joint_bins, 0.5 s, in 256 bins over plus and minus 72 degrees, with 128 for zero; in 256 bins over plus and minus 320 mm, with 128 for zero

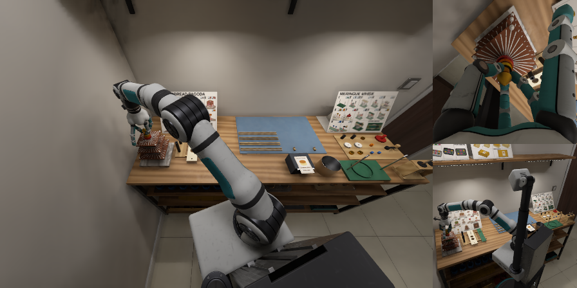R joints -28 46 61 2 69 137, 670 341 1100, 5 6 -100, -33 -94 -7, 15, tips 0 -15 146, 100 -33 140, 9 12 147, -10 13 146, -89 -29 145. Torso joints 746. Base. Camera 14 162 1685, 58 -22 -78, -35 -94 0

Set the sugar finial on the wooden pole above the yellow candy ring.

128 128 128 128 128 128 30 128 124 130 128 128 128 129 129 128 126 133 131 128 128 128 128 128 128 128
